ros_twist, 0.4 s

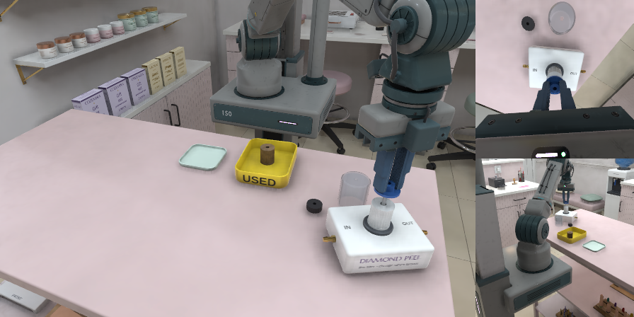R 580 402 141, 0 0 -100, -61 80 0, 16. Base. Camera 1031 366 445, -76 -36 -54, -40 92 -4

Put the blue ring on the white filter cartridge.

twist: {linear: {x: 0.000, y: 0.000, z: -0.021}, angular: {x: 0.00, y: 0.00, z: 0.00}}
gripper: {position: 0.000}
cmd_vel: {linear: {x: 0.000, y: 0.000}, angular: {z: 0.000}}
